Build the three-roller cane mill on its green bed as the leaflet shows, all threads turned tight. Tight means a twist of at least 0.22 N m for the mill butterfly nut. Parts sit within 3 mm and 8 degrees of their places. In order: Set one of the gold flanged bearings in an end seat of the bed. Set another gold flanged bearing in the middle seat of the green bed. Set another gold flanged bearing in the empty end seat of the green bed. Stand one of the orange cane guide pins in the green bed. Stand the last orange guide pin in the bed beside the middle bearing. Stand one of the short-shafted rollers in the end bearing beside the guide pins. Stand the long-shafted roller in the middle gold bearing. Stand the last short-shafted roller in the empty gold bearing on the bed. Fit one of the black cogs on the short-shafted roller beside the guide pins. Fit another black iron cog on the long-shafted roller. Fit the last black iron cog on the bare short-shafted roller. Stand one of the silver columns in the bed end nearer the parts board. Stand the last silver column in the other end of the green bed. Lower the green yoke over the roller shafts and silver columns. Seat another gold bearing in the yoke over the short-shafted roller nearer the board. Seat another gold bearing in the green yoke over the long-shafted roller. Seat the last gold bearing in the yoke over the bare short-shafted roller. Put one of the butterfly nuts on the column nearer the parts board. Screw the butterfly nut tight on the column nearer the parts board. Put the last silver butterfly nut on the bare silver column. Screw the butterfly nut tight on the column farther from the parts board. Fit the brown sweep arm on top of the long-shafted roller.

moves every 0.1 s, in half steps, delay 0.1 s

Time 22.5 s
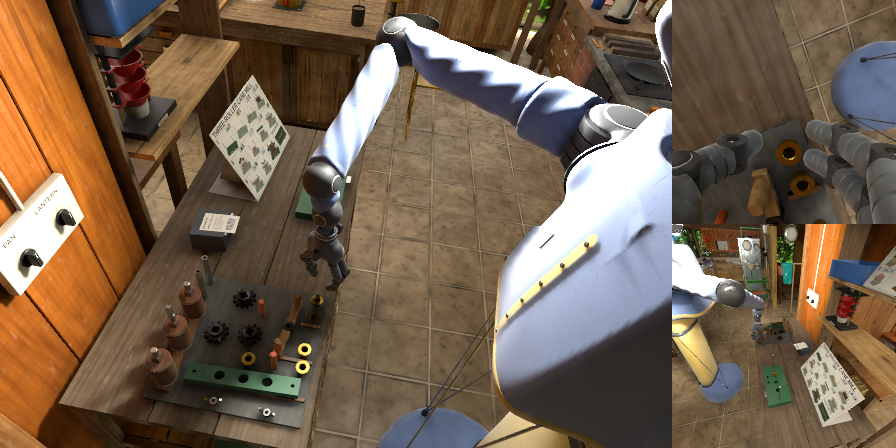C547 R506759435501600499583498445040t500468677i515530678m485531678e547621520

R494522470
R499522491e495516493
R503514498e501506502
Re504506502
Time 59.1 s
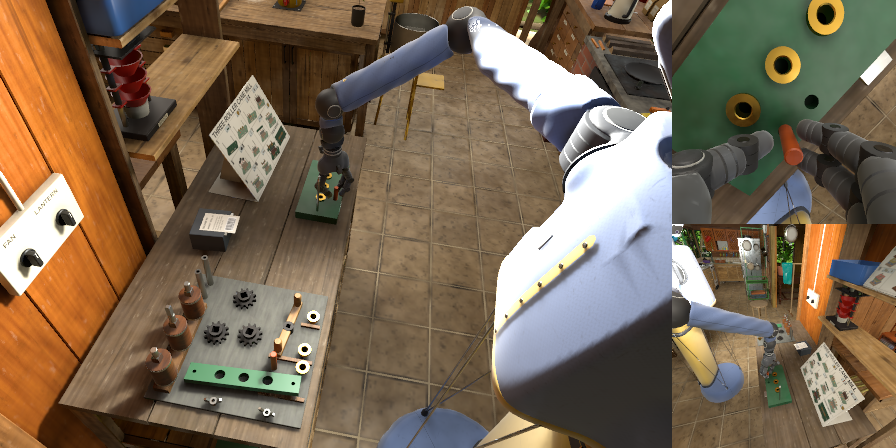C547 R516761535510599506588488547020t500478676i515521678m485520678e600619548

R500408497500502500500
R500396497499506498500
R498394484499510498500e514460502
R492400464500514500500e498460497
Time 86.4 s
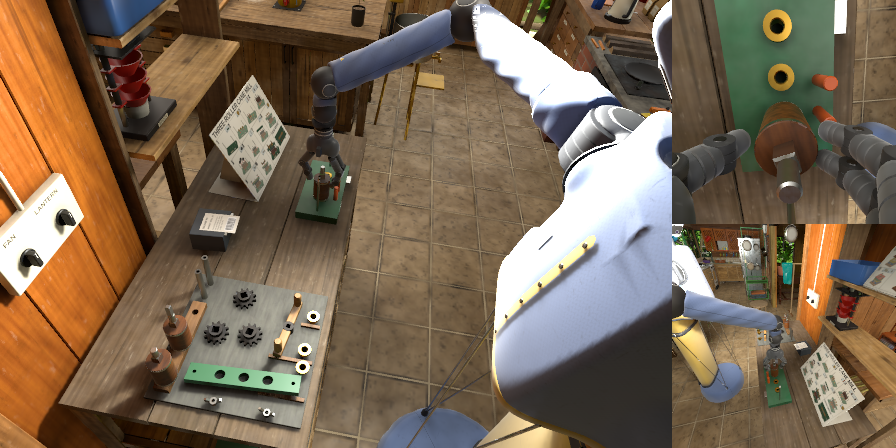C547 R504749536502600498595497470064t500456676i515542678m485542678e598612547

R500468490
R489466461
R480472426
R472480405e456494487
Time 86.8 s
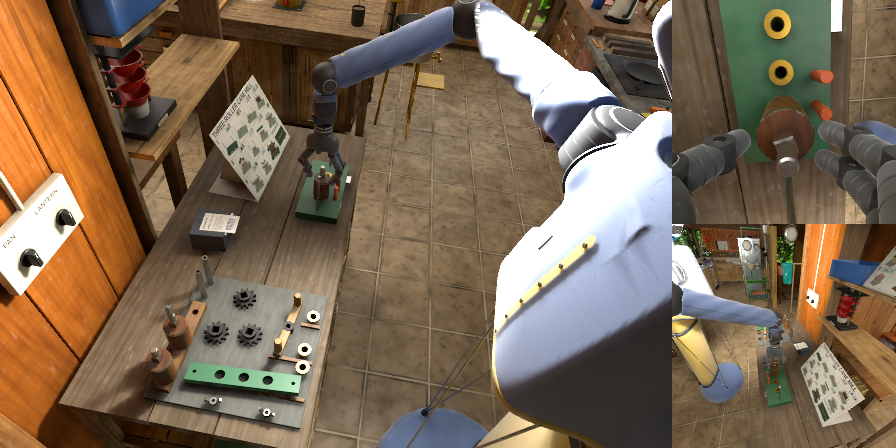C547 R503745533502600498595497470064t500456676i515542678m485542678e598610547

R466488397500500500500e446496482
R461492393e439500479
R459492394t500499500i500501500m500501500e434502476
R458492395e426502469
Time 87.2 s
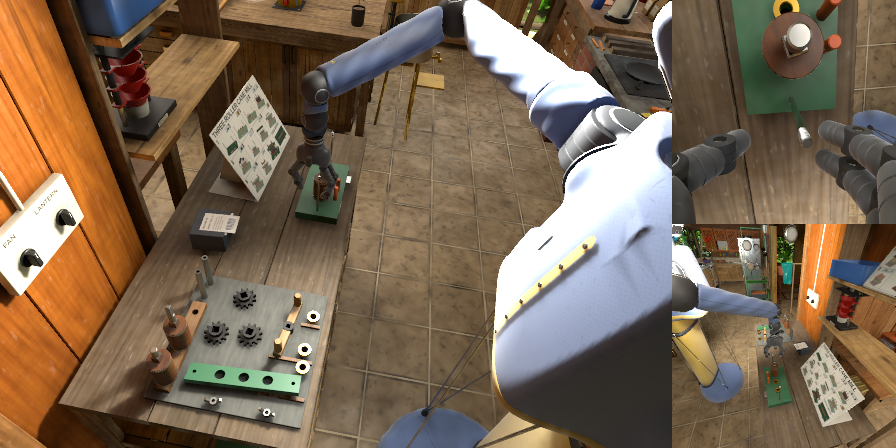C547 R495742512502600498595498470064t500456676i515542678m485542678e587609543

R454492398e428504468
R452490397e425504463
R448490399
R447492401
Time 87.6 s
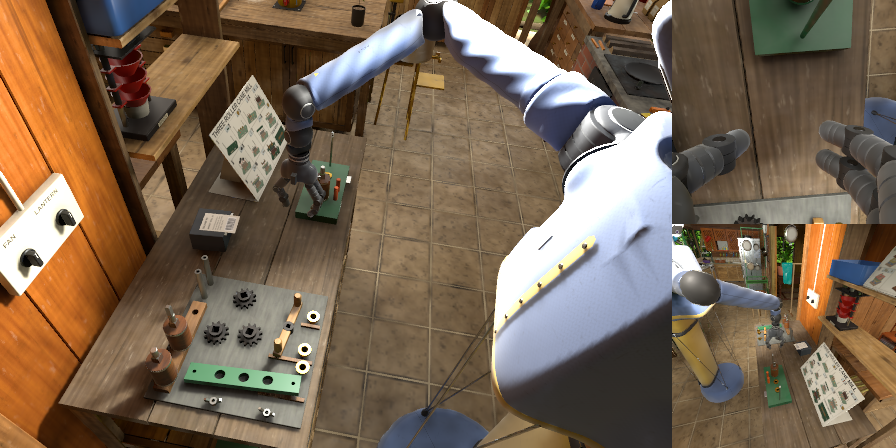C547 R485741490502600498595498470065t500456676i515543678m485543678e571608536

R445492402
R445492404e423504447
R440492405501500502500e418502440
R440490405e419502435
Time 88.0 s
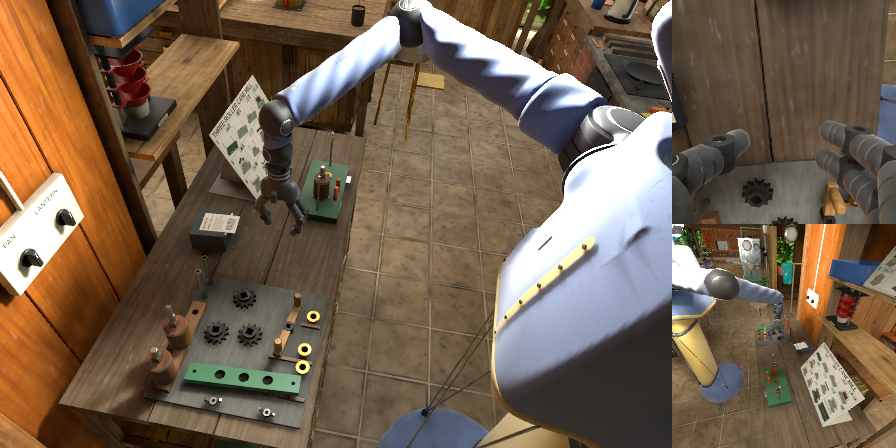C547 R473740469502600498595497470065t500455676i515543678m485543678e553609525

R439490406e425506436
R440496408500498500500e429514430
R435490409
R435492409
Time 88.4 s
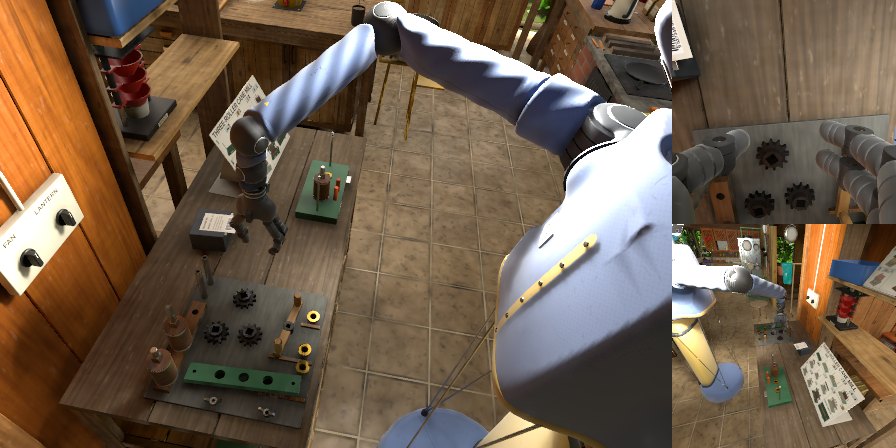C547 R459739449502600499596498471065t500455676i515543678m485543678e536609510

R434488410
R435494409501500502500
R434492410e438504412
R434492410
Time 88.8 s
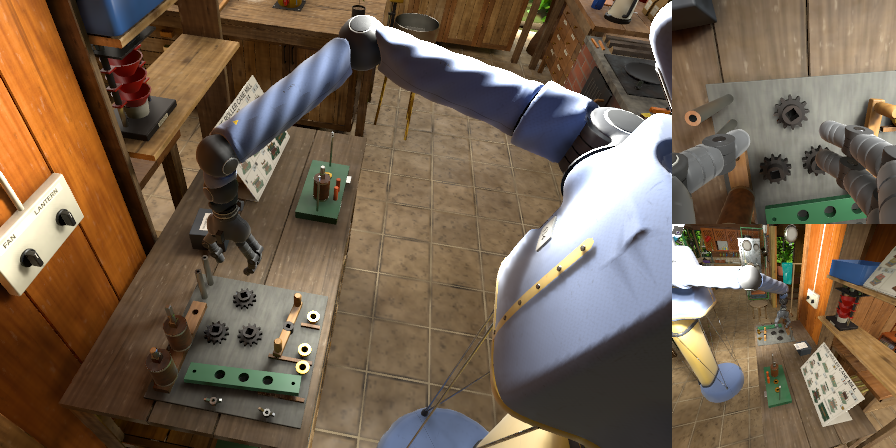C547 R444738429502600499596498471065t500455676i515543678m485543678e522611493

R432492411
R435496411
R434492410
R435494411
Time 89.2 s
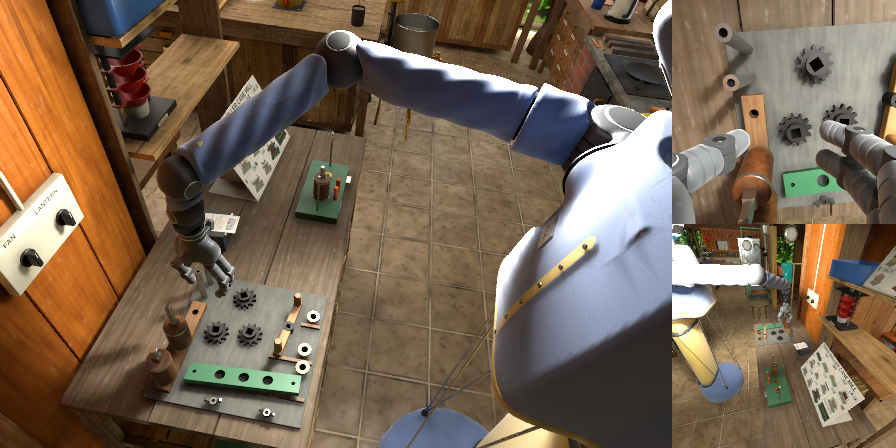C547 R427737408502600499596497471065t500455676i515543678m485543678e507613466

R438496416502500503500
R451506431
R468516452
R485524476
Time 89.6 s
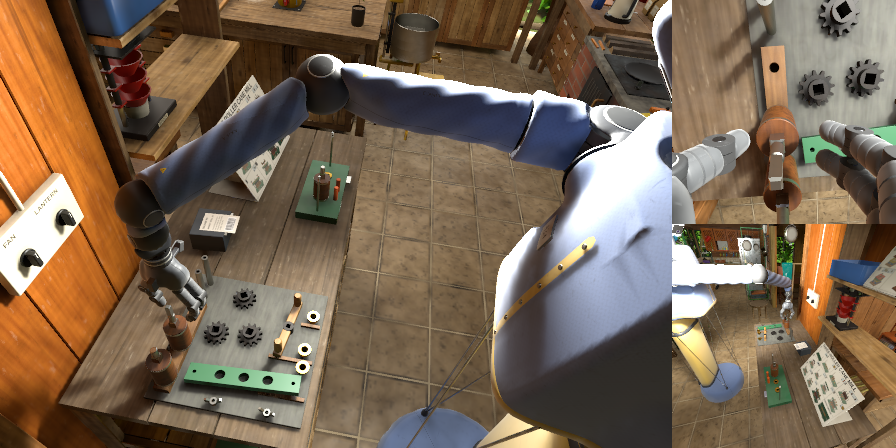C547 R415737393502600500596498471065t500455676i515543678m485543678e501615450

R497522495
R501512502
hold
hold
